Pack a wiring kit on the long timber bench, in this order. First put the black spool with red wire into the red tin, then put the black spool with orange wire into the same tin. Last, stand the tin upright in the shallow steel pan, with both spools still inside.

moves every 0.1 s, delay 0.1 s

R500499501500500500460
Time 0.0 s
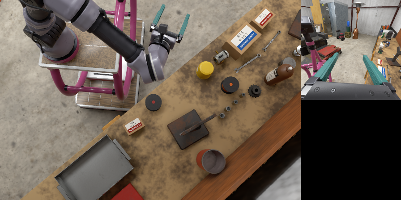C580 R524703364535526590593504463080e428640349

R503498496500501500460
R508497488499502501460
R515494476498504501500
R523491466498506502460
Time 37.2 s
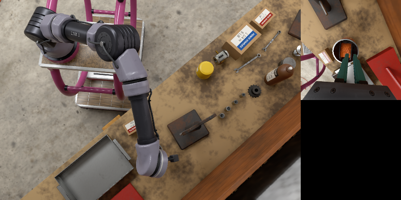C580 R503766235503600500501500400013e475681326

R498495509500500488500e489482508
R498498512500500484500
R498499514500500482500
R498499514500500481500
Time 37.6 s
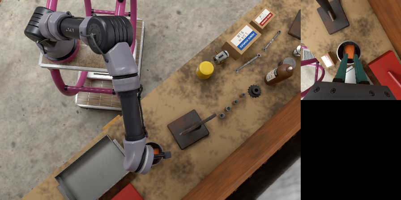C580 R503765239520598500501500400018e471675329

R498499515500500480500
R498498514500500480500
R497498514500500481500
R498498514500500481500
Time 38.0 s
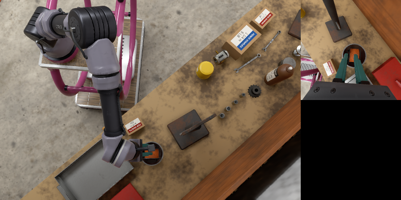C580 R502765244546589500501500400018e461664329

R497497515500500481500
R497497514500500482500e482491491
R497497512500500484500
R498497509500500488500
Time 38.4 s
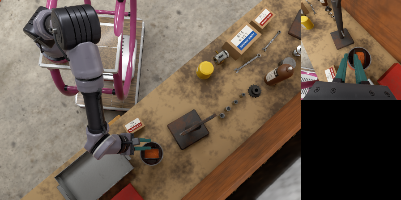C580 R501765250568574500501500400018e451658326

R499497507500500492500
R500499504500500496500
hold
hold
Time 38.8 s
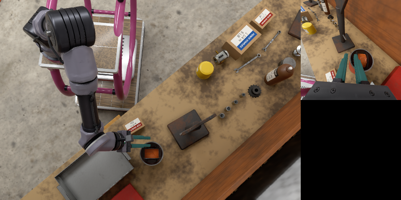C580 R501765252575566500500500400018e448657324

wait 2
R503506501
R507514501
R509520501
R508520501
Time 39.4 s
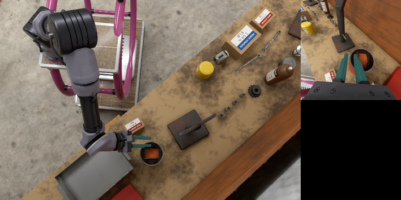C580 R502768252575566500500500400018e450659323

R507518501
R505515501
R504514501
R503512501
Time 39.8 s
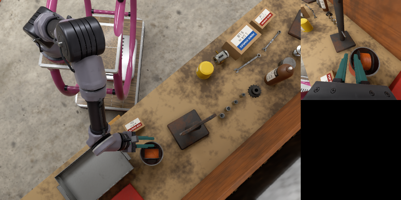C580 R505775252575566500501500400018e454664320

R502507501
hold
hold
R500498501500500499481
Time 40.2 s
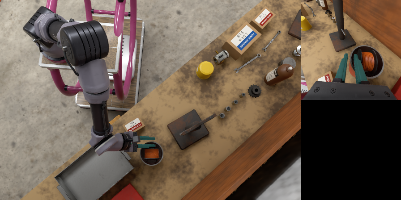C580 R506779252575566500501500400018e455666318

hold
R499499501500500500500
hold
hold
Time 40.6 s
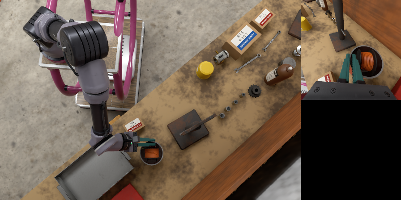C580 R506779252575566500501500400006e455666318

hold
hold
hold
R500491501
R500482501e497492509
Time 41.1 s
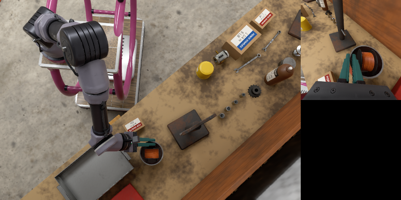C580 R506779252575566500501500400006e455666318

R500468501e492485514
R498459500e487480517
R493454498499502499500
R487456494499505499500
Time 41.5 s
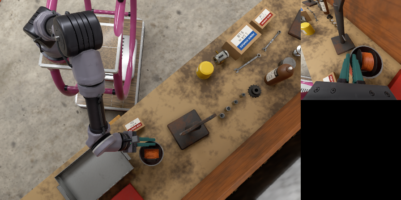C580 R505766252575567501500501400006e452661323

R477465489499510500500
R468475485499514500500
R461486482499517500500
R458493480499518499500
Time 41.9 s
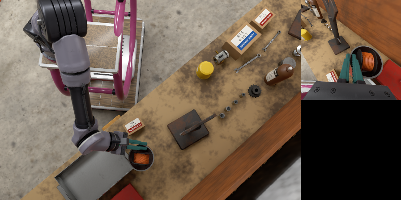C580 R495754246574566489484501401006e444652329

R458497480499518500500e492494504
R457497480499518500500e494495504
R457497481499518500500
R456497480499519500500
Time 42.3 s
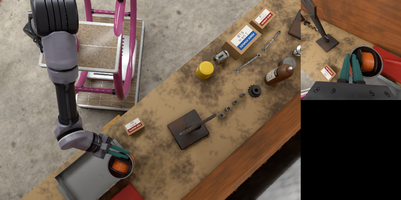C580 R478753238569566470459501409006e440649331

R456499480499518501500
R457501481499517501500
R459506482499515500500
R464512485500511500500e506509486
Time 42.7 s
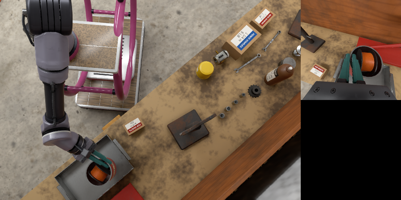C580 R460754229559566453438500422006e437648331

R474513489500506500500
R485510494499503501500
R493504498
hold
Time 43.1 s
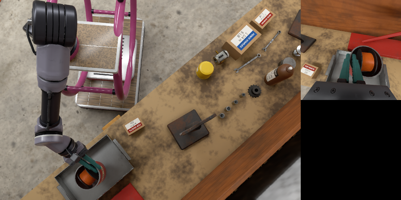C580 R450760224555566449431501427006e439652325

hold
hold
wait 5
R501504501
R501512501
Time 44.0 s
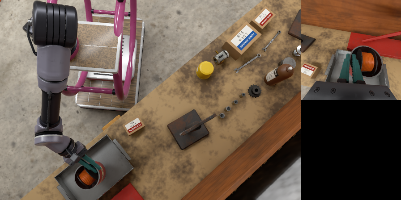C580 R450760224555566449431500427006e439652325

R500520501
R499524501
R500527502
R500526502
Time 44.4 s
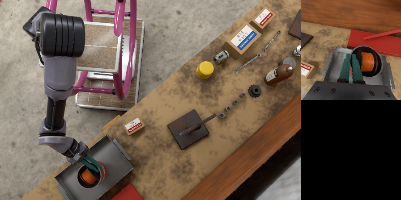C580 R450770224555566449431500427006e443657319

R499520501
R500514501499500500510
R500506501499500500507
hold
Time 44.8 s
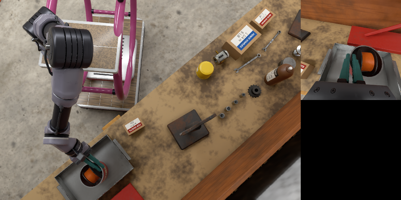C580 R450778224555566448431500427006e446663313

hold
hold
hold
hold
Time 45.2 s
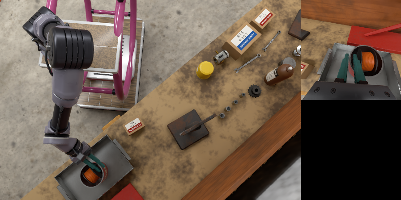C580 R450778224555566448431500427013e447663313

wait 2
R499491502
R498481504e494488512
R496470506e488480520
R494464509500500500540e482475525
R488457513500500500540e473469531
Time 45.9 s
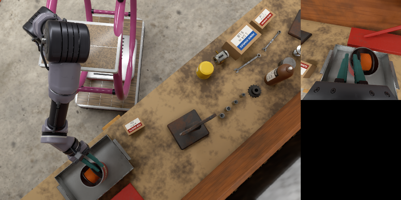C580 R449772225555566448431500427013e444658317

R483455517500500500540e467467535
R481455519500500500540e463469537
R483460518501500500540
R487470514501500500529
